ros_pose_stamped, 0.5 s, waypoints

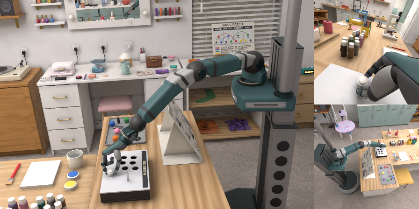R 710 481 77, 0 48 -88, 100 4 2, 10, tips 15 29 124, 15 64 125, 7 45 63. Base. Camera 365 1611 899, 11 -91 -41, -99 -9 -5
pose: {position: {x: 0.7100, y: 0.4814, z: 0.0766}, orientation: {x: -0.670, y: -0.701, z: -0.176, w: 0.171}}
gripper: {position: 0.0101}
thumb: {thumb_x: 0.0151, thumb_y: 0.0291, thumb_z: 0.1241}
index: {index_x: 0.0153, index_y: 0.0637, index_z: 0.1249}
middle: {middle_x: 0.0065, middle_y: 0.0446, middle_z: 0.0628}
base: {forward: 0.0000, left: 0.0000, turn_left: 0.000}

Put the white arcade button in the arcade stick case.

pose: {position: {x: 0.7100, y: 0.4810, z: 0.0734}, orientation: {x: -0.670, y: -0.701, z: -0.176, w: 0.171}}
gripper: {position: 0.0139}
thumb: {thumb_x: 0.0152, thumb_y: 0.0257, thumb_z: 0.1243}
index: {index_x: 0.0153, index_y: 0.0671, index_z: 0.1254}
base: {forward: 0.0000, left: 0.0000, turn_left: 0.001}
